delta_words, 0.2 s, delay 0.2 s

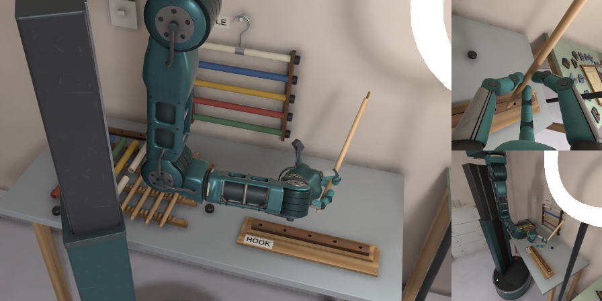R 268 855 889, 70 50 51, 64 -12 -76, 16, tips 0 -14 155, 15 9 154, -15 8 153. Base. Camera 1759, 1 64 76, 100 -2 0

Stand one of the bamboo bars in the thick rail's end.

R right 48 up 19 near 34 tipaway 11 cw 8 tipright 12 close 15t500515493i491495496m509495495 B500500500
